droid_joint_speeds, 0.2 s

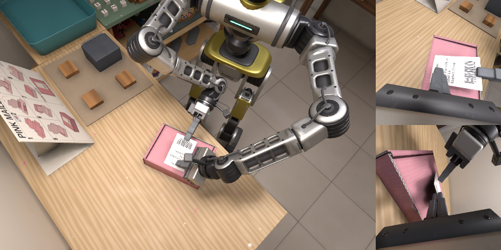R joints 94 0 -127 117 22 -101 44, 440 -2 109, 93 -3 -37, 37 1 93, 0. L joints 99 22 -127 74 -23 39 104, 532 18 92, 2 -66 -75, -100 -4 0, 0. Torso joints 413. Base. Camera 769 105 920, -41 -14 -90, -46 89 7

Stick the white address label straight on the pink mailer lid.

[-0.20, -0.08, -0.13, -0.09, -0.13, -0.06, 0.10, 1.00, -0.05, -0.02, 0.00, -0.03, 0.00, -0.02, -0.02, 1.00, 0.000, 0.000, 0.000, 0.00]
